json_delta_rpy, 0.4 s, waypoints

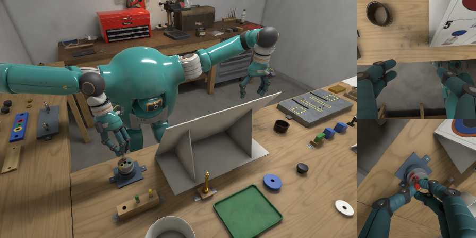R 436 -162 111, 23 11 -97, 57 79 23, 0, tips 0 -8 145, 12 11 147, -12 2 144. L 338 425 159, -1 -1 -100, 0 -100 1, 74, tips 0 46 145, 12 -45 146, -12 -45 146. Base. Camera 930 -119 603, -74 25 -62, 33 94 -1

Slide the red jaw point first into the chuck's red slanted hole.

{"right": {"position": {"x": 4.9, "y": 0.3, "z": -25.1}, "rotation": {"roll": 0.0, "pitch": -0.1, "yaw": 0.1}, "thumb": {"thumb_x": 0.0, "thumb_y": 8.0, "thumb_z": -3.0}, "index": {"index_x": 0.0, "index_y": -13.0, "index_z": -5.0}, "middle": {"middle_x": 0.0, "middle_y": -1.8, "middle_z": -0.5}}, "left": {"thumb": {"thumb_x": 0.0, "thumb_y": -0.2, "thumb_z": -0.5}, "index": {"index_x": 0.0, "index_y": -0.2, "index_z": 0.0}, "middle": {"middle_x": 0.0, "middle_y": -0.2, "middle_z": 0.0}}, "base": {"forward": -0.2, "left": 0.2, "turn_left": 0.0}}
